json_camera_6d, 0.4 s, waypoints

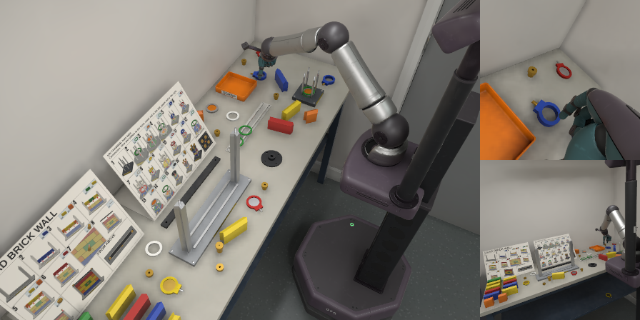R 94 -397 1874, -14 62 77, 16 -75 64, 42, tips 15 8 124, 15 86 126, 6 44 74, -10 40 66, -21 39 60. Base. Camera 1258, 0 -65 -76
{"arm": {"position": [0.094, -0.397, 1.874], "rotation": [-0.976, -0.217, -0.007, 0.162, -0.750, 0.641], "gripper": 0.042, "thumb": [0.015, 0.008, 0.124], "index": [0.015, 0.086, 0.126], "middle": [0.006, 0.044, 0.074], "ring": [-0.010, 0.040, 0.066], "little": [-0.021, 0.039, 0.060]}, "base": [0.000, 0.000, 0.000]}

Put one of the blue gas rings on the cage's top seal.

{"arm": {"position": [0.096, -0.434, 1.949], "rotation": [-1.000, 0.002, -0.010, -0.008, -0.759, 0.652], "gripper": 0.042, "thumb": [0.015, 0.008, 0.124], "index": [0.015, 0.085, 0.126], "middle": [0.006, 0.044, 0.074], "ring": [-0.010, 0.040, 0.066], "little": [-0.022, 0.039, 0.059]}, "base": [0.000, 0.000, 0.000]}
